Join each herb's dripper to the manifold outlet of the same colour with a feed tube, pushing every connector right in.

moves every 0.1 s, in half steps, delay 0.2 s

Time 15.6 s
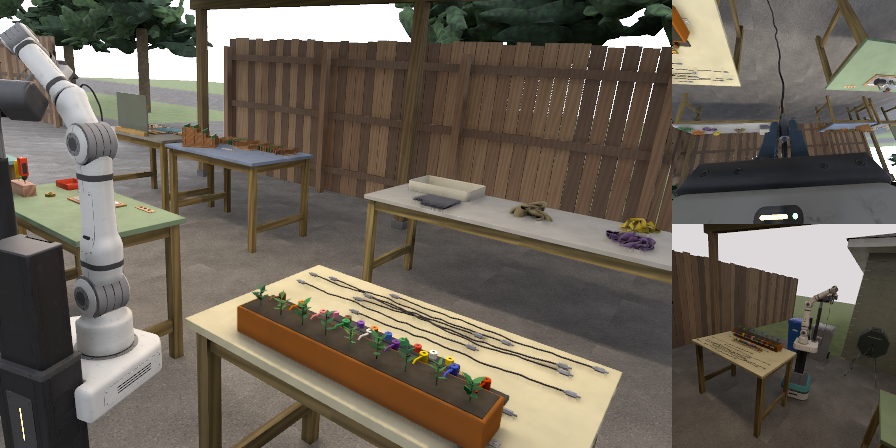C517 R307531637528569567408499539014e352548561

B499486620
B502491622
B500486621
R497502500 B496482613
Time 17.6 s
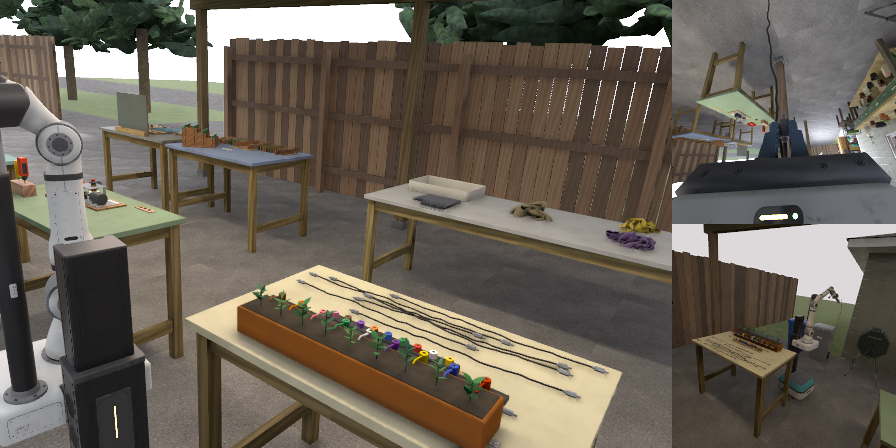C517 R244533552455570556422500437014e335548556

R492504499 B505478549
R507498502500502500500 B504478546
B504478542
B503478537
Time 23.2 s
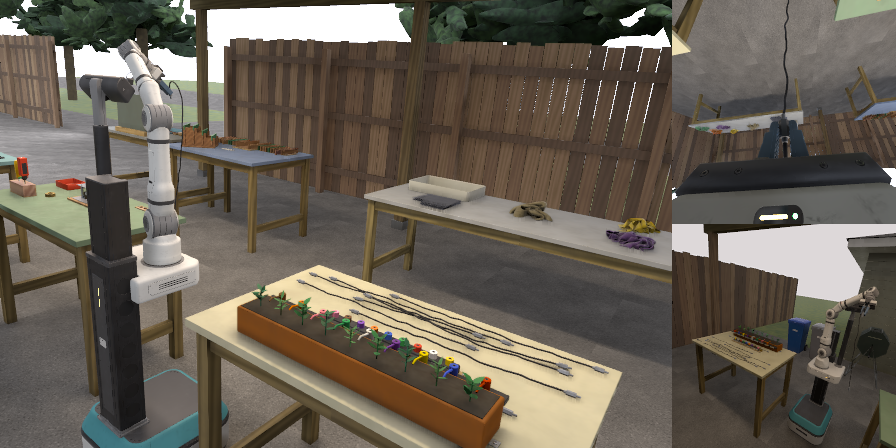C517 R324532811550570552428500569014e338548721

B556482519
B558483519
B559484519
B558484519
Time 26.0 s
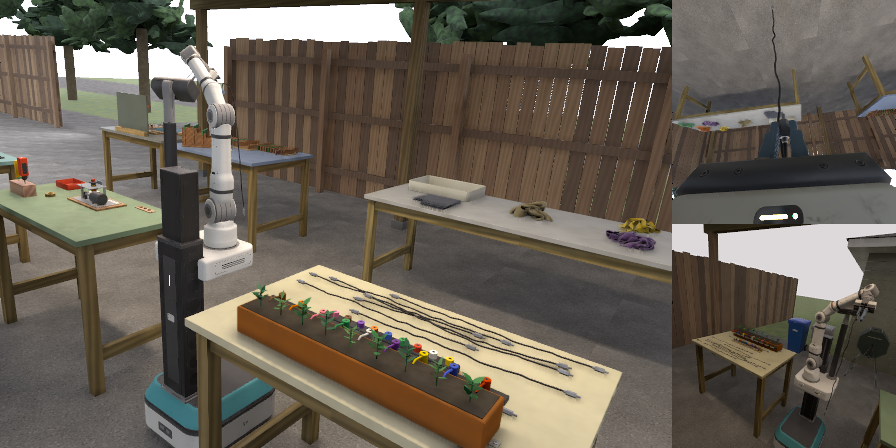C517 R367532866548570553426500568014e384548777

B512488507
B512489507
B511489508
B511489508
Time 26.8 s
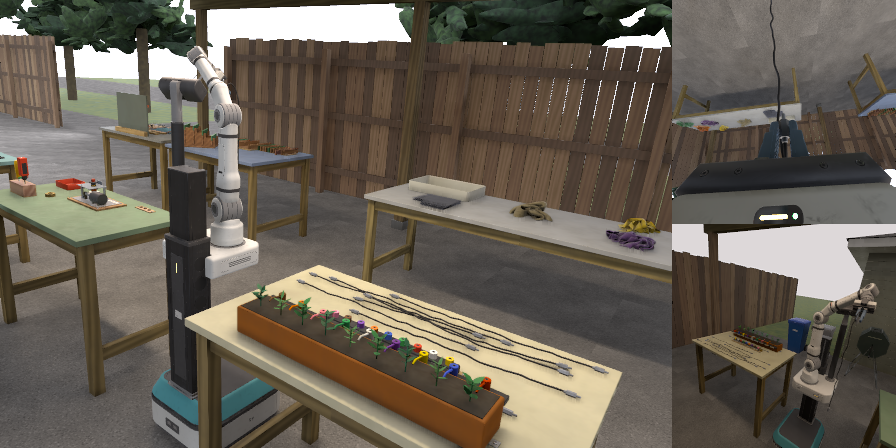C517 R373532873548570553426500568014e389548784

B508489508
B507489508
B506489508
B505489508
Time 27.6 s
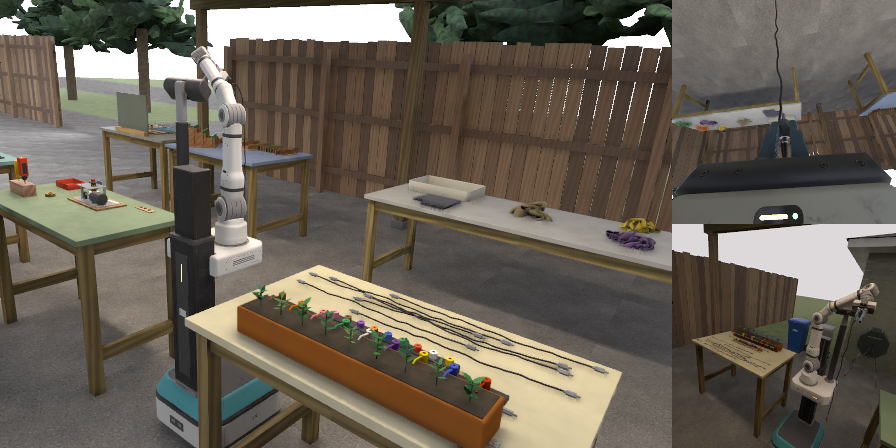C517 R376532878548570553426500568014e393548789

hold
hold
B501489504
hold
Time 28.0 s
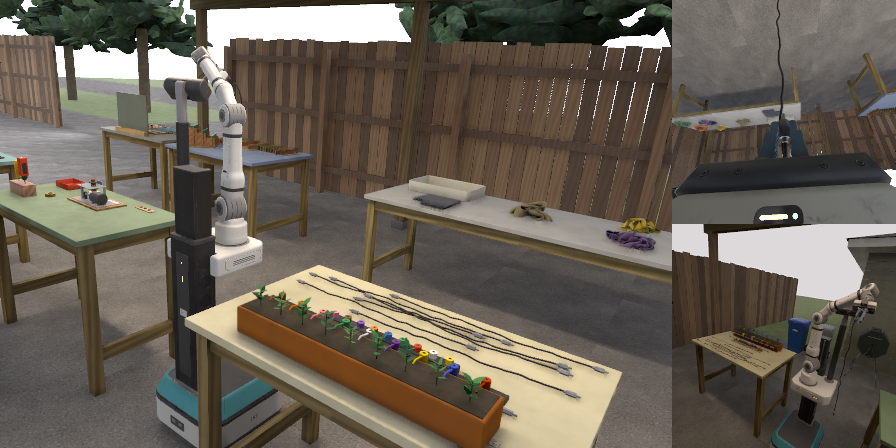C517 R375532878548570553426500567014e393548789

B502489504
hold
B503489504
B503489504
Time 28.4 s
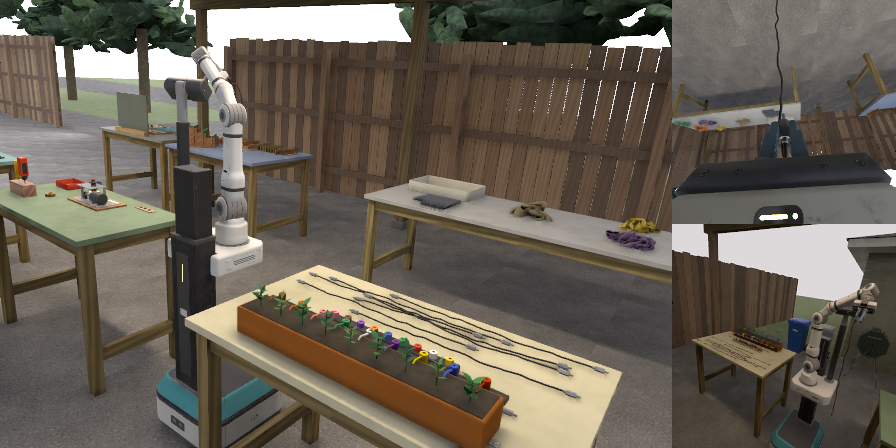C517 R376532878548570553426500567014e393548789

B503489504
B503489504
B504489504
B504489504
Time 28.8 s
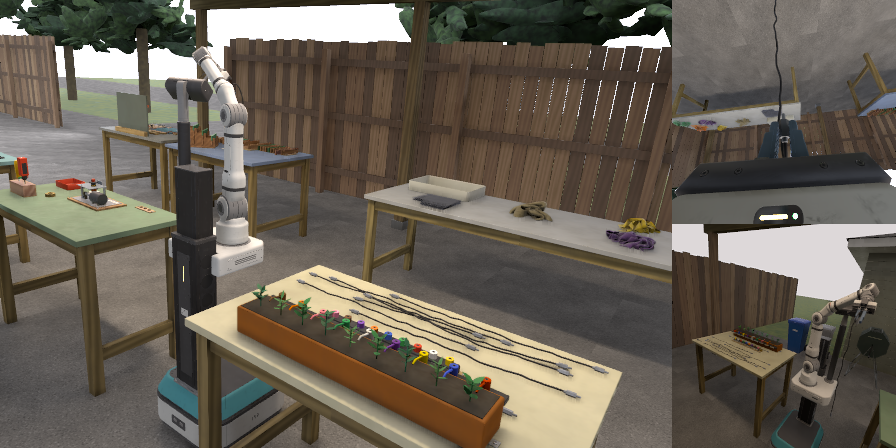C517 R376532879548570553426500567014e394548790

B504489504
B505489504
B505489504
B505489504
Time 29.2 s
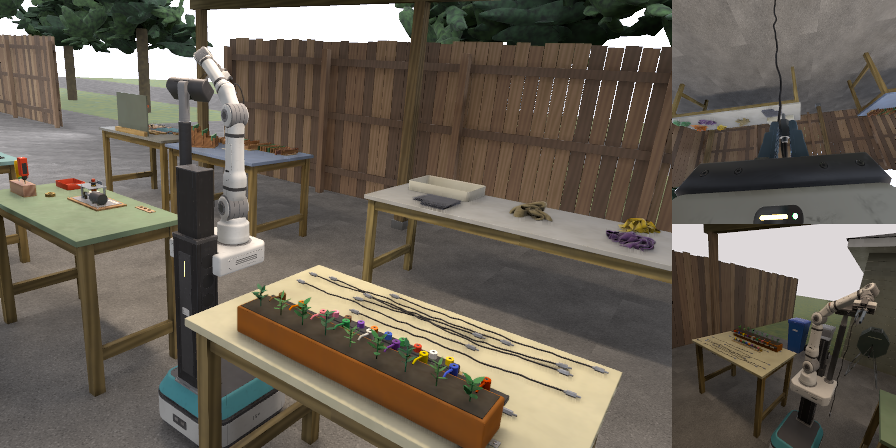C517 R377532880548570553426500567014e395548792

B505489504
B506489504
B506489504
B506489504
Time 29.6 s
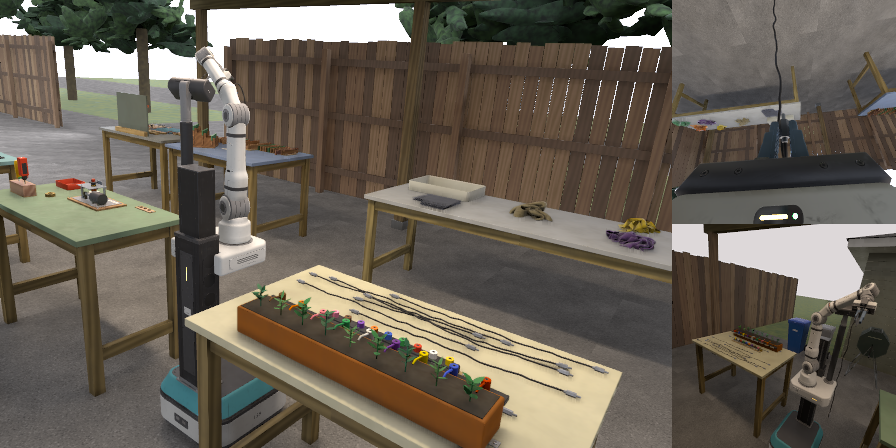C517 R379532882548570553426500567014e396548793

B505489504
B506489504
B506489504
B506489504
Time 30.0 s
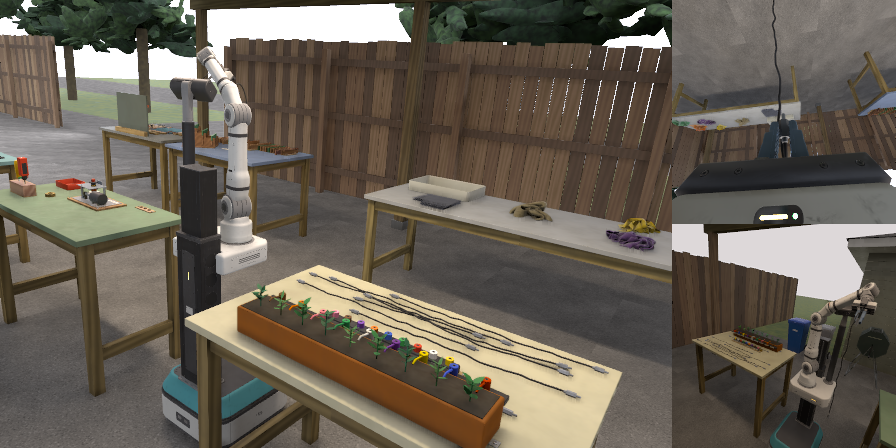C517 R380532884548570553426500567014e398548795

B505489504
B506489504
B506489504
B506489504
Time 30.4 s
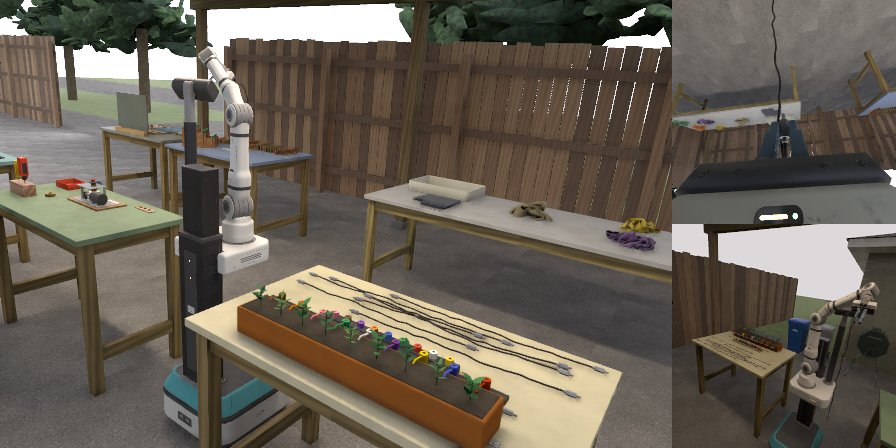C517 R381532886548570553426500567014e399548797

B505489504
B505489504
B505489504
B505489504
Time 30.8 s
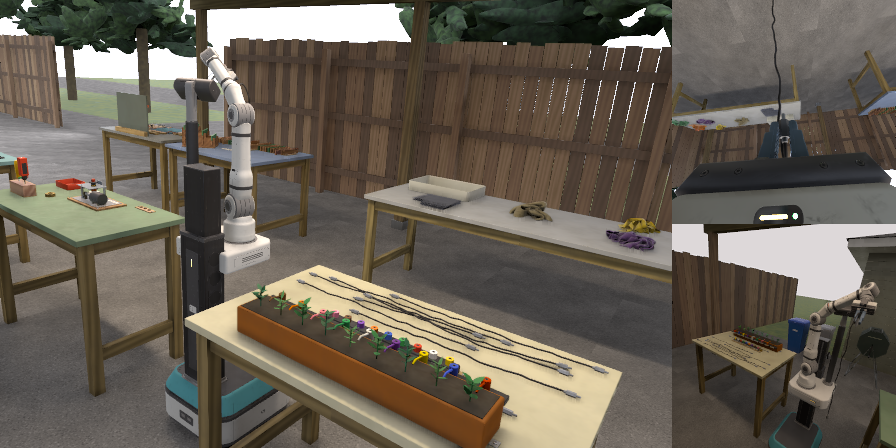C517 R383532888548570553426500567014e401548799

B505489504
B504489504
B504489504
B504489504
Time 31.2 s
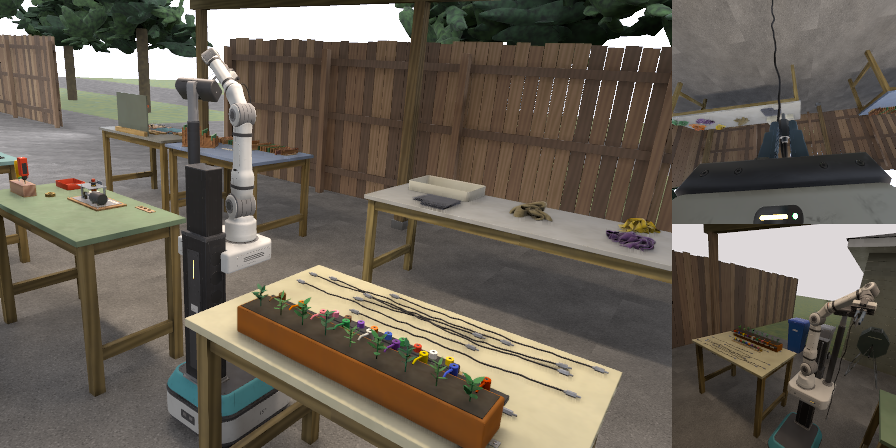C517 R384532889548570553426500567014e402548800

B504489504
B503489504
B503489504
hold
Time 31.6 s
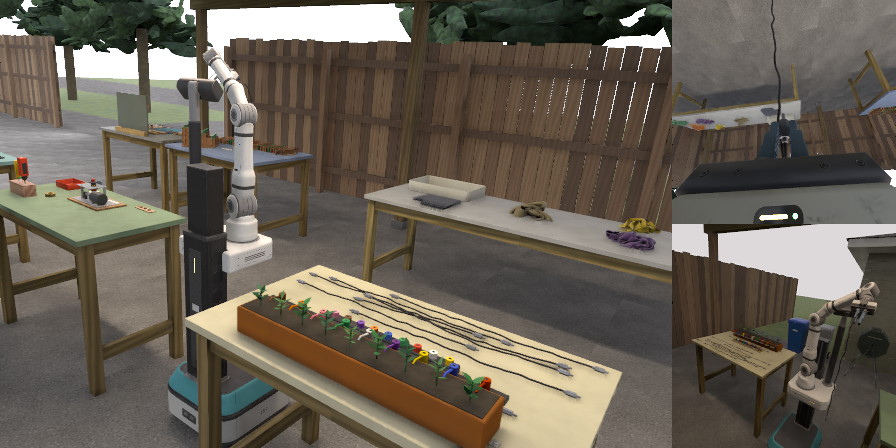C517 R385532891548570553426500567014e403548802

B502489504
hold
B502489504
hold
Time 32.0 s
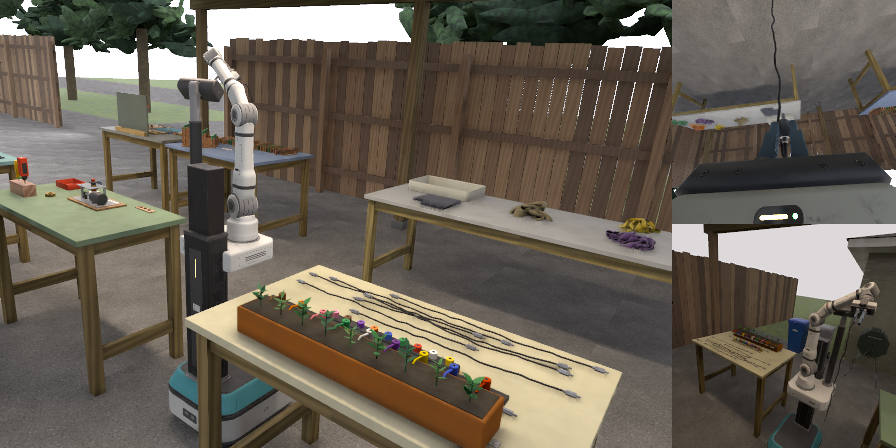C517 R386532891548570553426500567014e403548802

hold
B501489504
B508490503
B519490503
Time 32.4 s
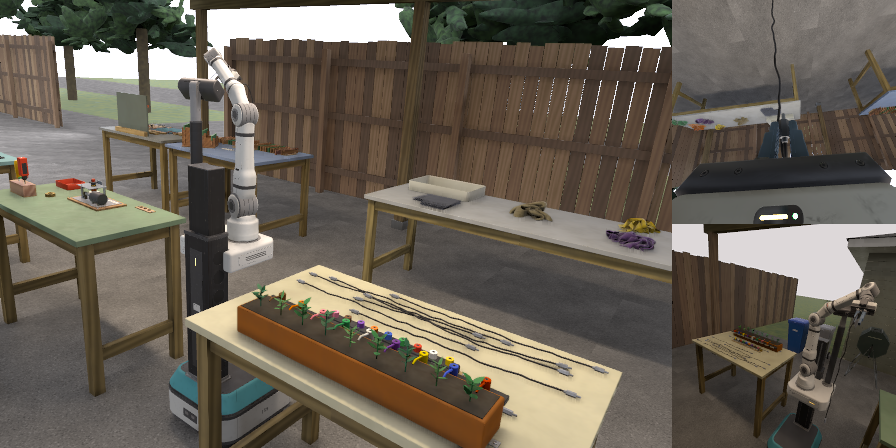C517 R386532892548570553426500567014e404548803

B531490506
B541492513
B547493516
B549494517
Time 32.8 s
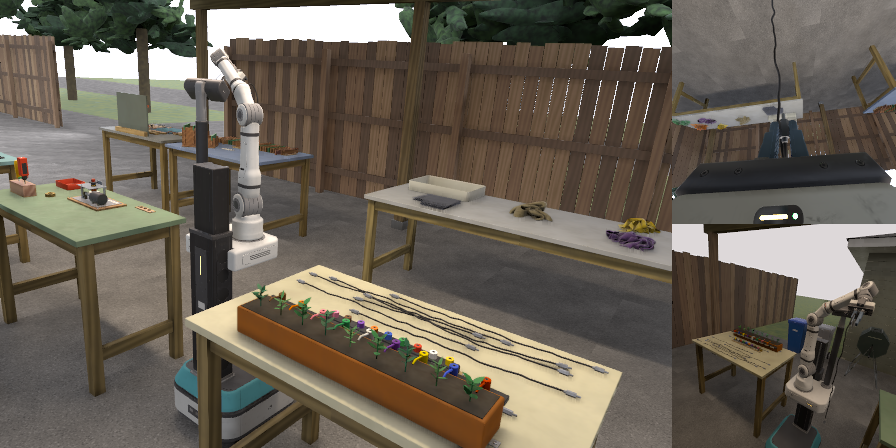C517 R394532898549570552427500569014e409548808

B548495518
B543495518
B535496518
B524496518
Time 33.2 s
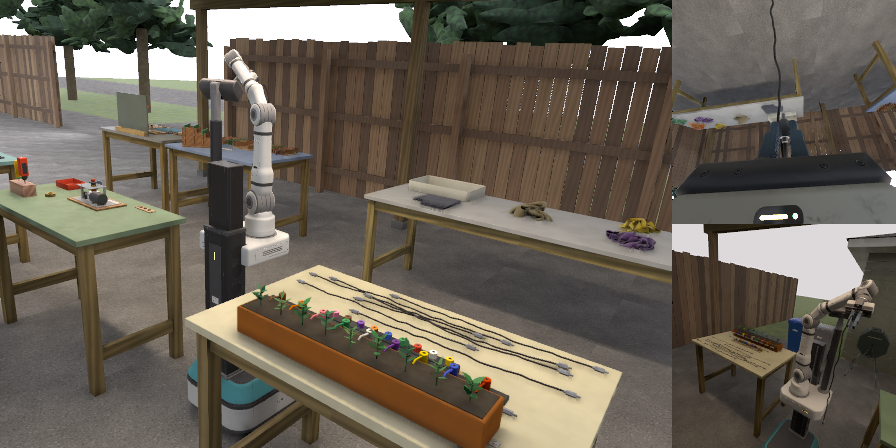C517 R406532913549570552427500569014e421548822

B512496518
hold
hold
hold
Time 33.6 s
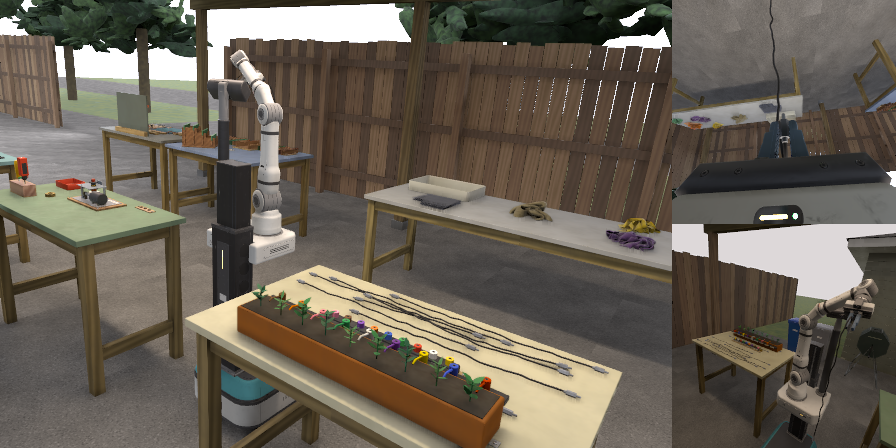C517 R411532920548570553426500568014e427548830

hold
hold
hold
B500500500
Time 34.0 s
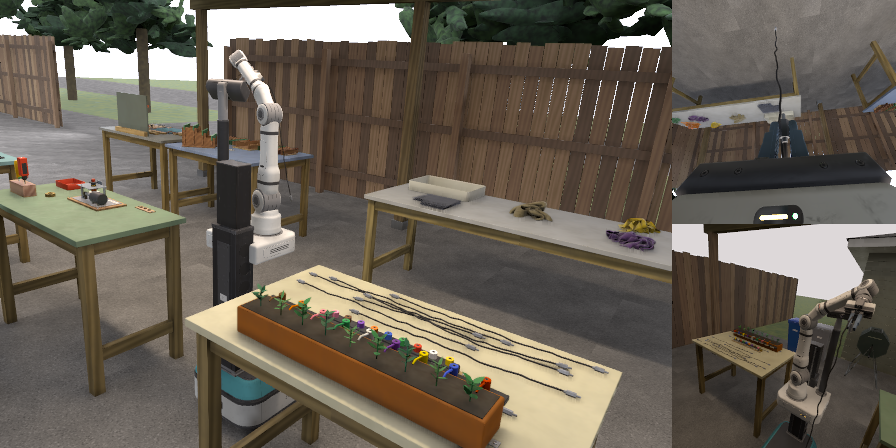C517 R409532920548570553426500567014e427548831

hold
hold
B500500499
B503500495
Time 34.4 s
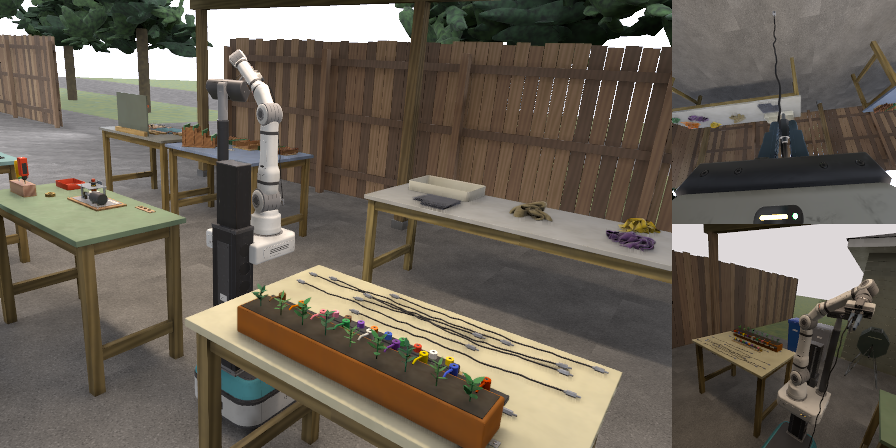C517 R409532920548570553426500567014e427548831

B508500488
B513500479
B518500469
B523500460
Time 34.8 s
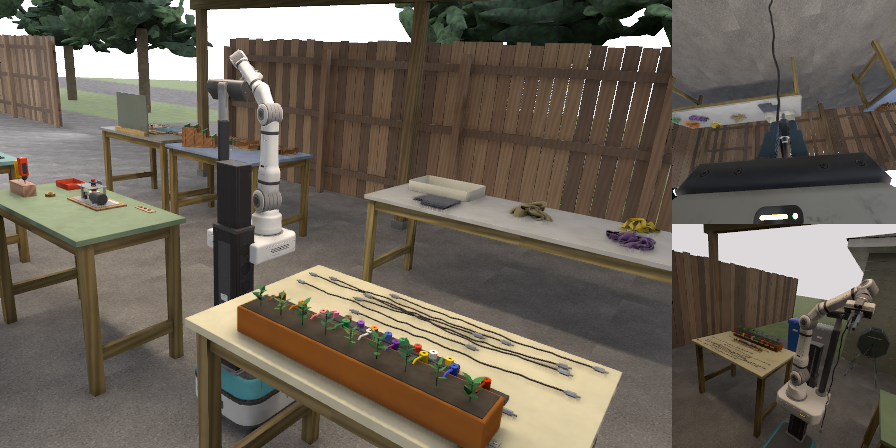C517 R411532921549570553426500568014e428548832

B528499451
R507500502 B532500444
B537500436
B541499427
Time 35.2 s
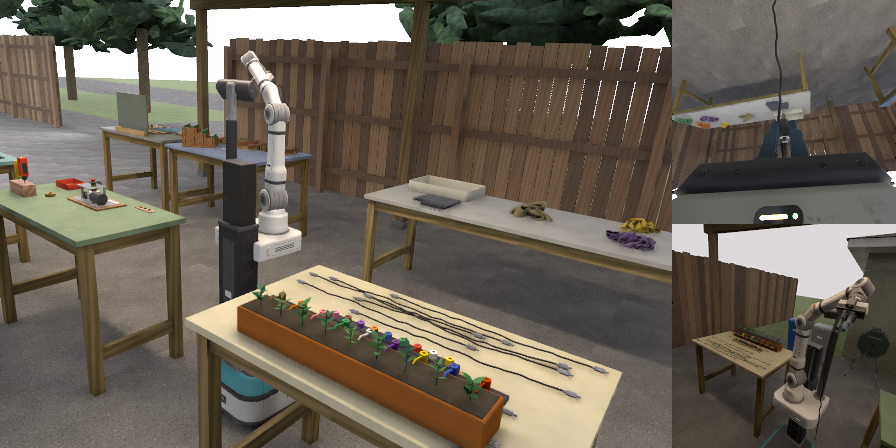C517 R427532928553570548433500574014e435548837

B545499417
B548498406
R500500500 B551497398
B554496390
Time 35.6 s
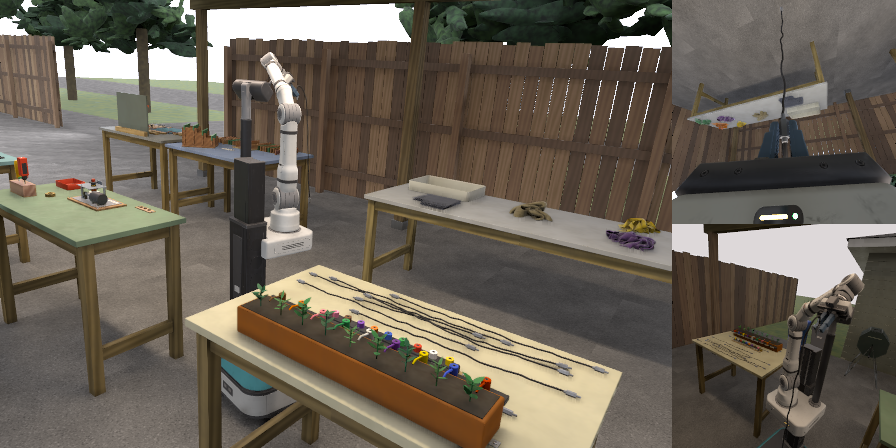C517 R454532938559570540444500583014e448548846

B556496385
R496500501500502500500 B559493377
B561492375
B560494373
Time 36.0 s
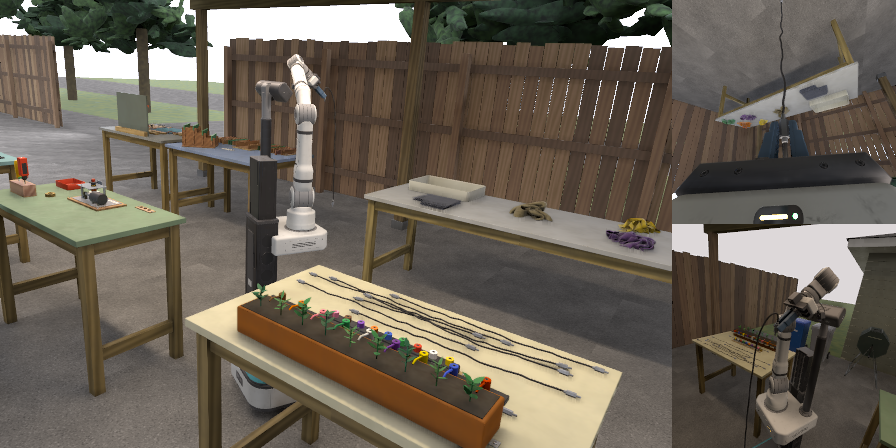C517 R492532943567569527462500593014e467548855

R491500505 B563490371
B566486375
B563492385
B561492385
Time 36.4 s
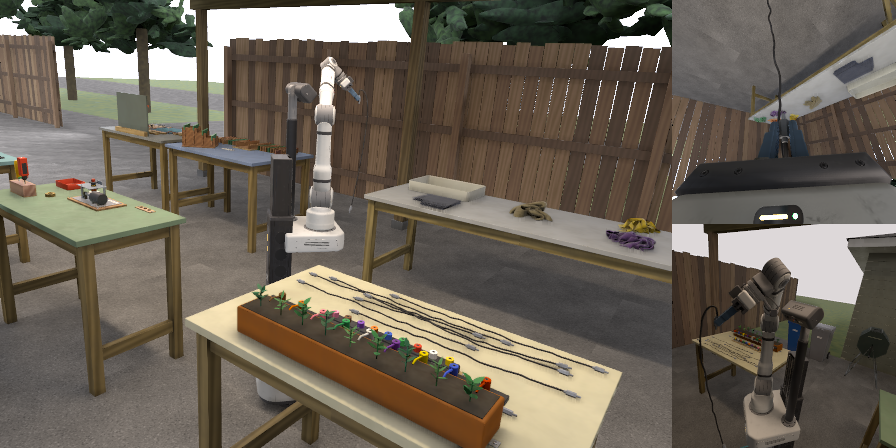C517 R541532937571570507490500600014e492548859

B566485402
R517498474 B563489412
B558495417
B556490423
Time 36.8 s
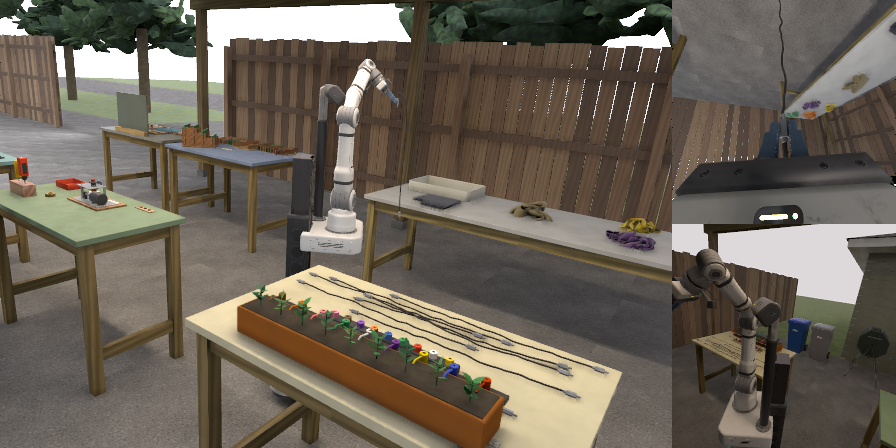C517 R588532915570570487519499598014e517548856

B555487431
R507496477503498500500 B548491433
B545490434
B542486445
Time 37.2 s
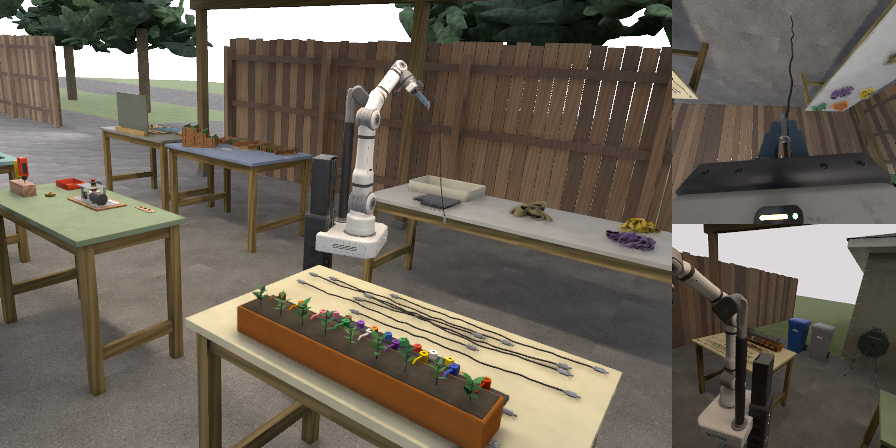C517 R621532890565570471541499591014e539548850

B537487445
B529489448
B528485462
B524484468
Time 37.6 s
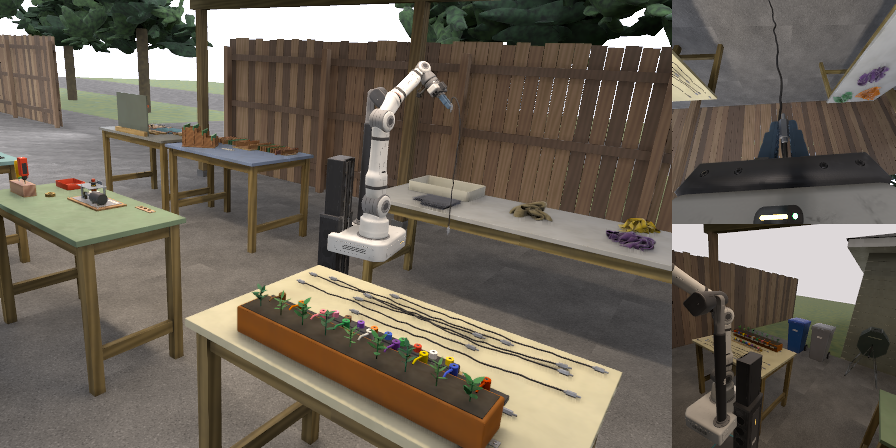C517 R642532870559570460556499583014e555548842

B519485474
B514485482
R499500508 B509484493
B504484498
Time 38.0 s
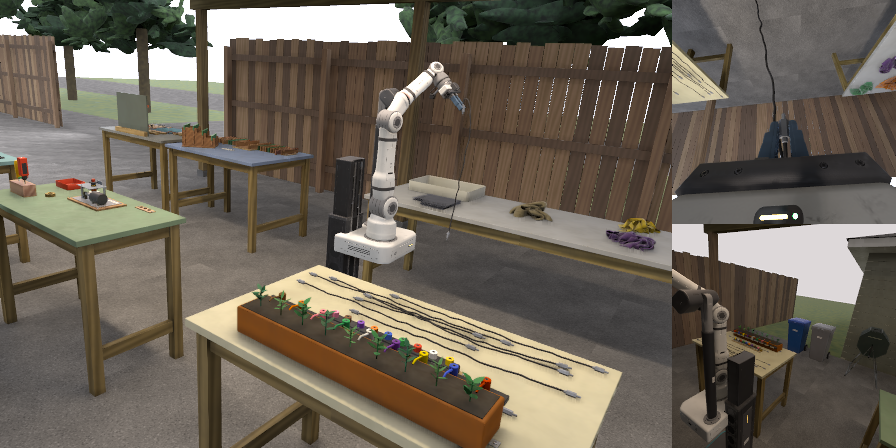C517 R653532856555570454564500577014e564548835

B502484499
B505484499
B511484500
B517484502
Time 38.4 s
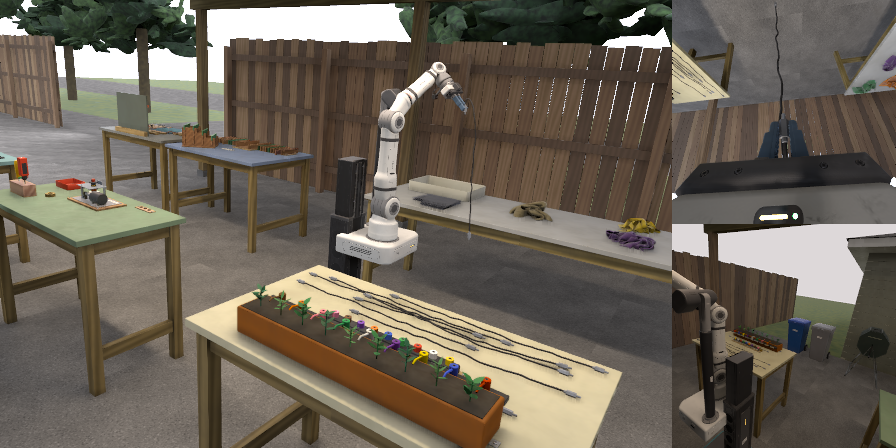C517 R654532854554570453565500576014e566548833

B523485509
B528486513
B534486516
B539487517
